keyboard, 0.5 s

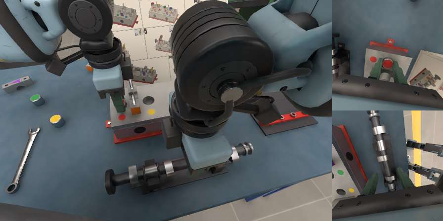R 40 287 123, 0 100 0, 24 0 -97, 54. L -116 298 267, -1 100 0, -23 0 97, 29. Base. Head 8 51. Camera 1231, 0 78 63, 100 0 0

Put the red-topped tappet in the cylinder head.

L> z23
